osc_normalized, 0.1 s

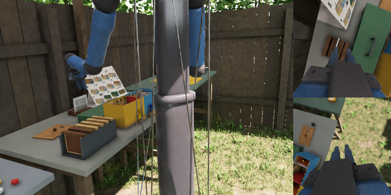R 448 -433 343, 51 -16 -85, -31 -95 0, 19. L 643 334 188, 31 -25 -92, -63 -78 0, 28. Base. Camera -1021 411 505, 92 -30 -25, -32 -95 -6

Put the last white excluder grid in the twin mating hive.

[0.000, 0.000, 0.000, 0.000, 0.000, 0.000, 0.59, 0.005, 0.047, -0.028, 0.012, 0.000, -0.069, 0.41, 0.000, 0.000, 0.000]
